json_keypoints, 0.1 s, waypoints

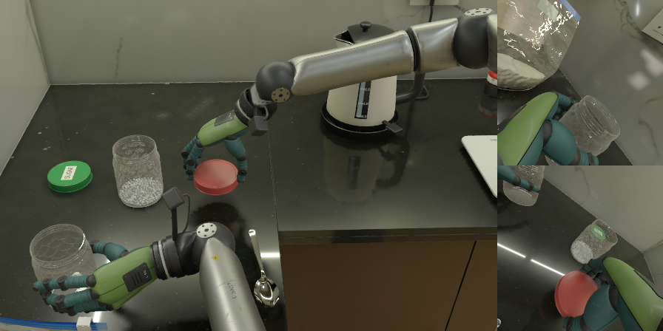R 646 -193 61, -1 0 -100, 88 47 0, 79, tips 15 6 124, 22 99 125, 4 101 125, -13 94 121, -28 93 107. L 685 127 69, 96 19 -21, 20 -98 -1, 84, tips 14 0 125, 21 -102 125, 4 -96 126, -12 -96 122, -27 -95 107. Camera 119 432 689, 47 -65 -60, -81 -59 0
{"right": {"points": [647.0, -193.7, 180.7, 602.7, -216.4, 60.9, 689.9, -170.3, 60.5], "thumb": [14.6, 6.2, 124.4], "index": [21.6, 99.2, 124.6], "middle": [3.7, 100.6, 125.2], "ring": [-13.1, 94.3, 121.3], "little": [-27.6, 93.0, 107.5]}, "left": {"points": [570.0, 103.6, 94.4, 695.2, 76.1, 68.7, 674.7, 177.9, 69.4], "thumb": [14.0, -0.4, 125.0], "index": [21.4, -102.2, 125.4], "middle": [3.9, -96.0, 125.9], "ring": [-12.3, -95.6, 122.0], "little": [-27.5, -94.8, 107.1]}}

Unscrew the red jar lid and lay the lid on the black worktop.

{"right": {"points": [648.7, -209.7, 153.7, 610.2, -227.3, 33.9, 686.0, -191.4, 33.5], "thumb": [18.6, 54.2, 112.4], "index": [20.6, 72.2, 125.6], "middle": [4.7, 85.6, 125.2], "ring": [-12.1, 87.3, 122.3], "little": [-28.1, 93.4, 107.6]}, "left": {"points": [569.8, 103.9, 94.7, 693.3, 84.1, 68.6, 676.0, 170.4, 69.5], "thumb": [18.0, -48.4, 117.9], "index": [21.1, -83.8, 128.5], "middle": [4.1, -83.6, 125.3], "ring": [-12.5, -88.5, 122.8], "little": [-27.9, -96.1, 106.1]}}
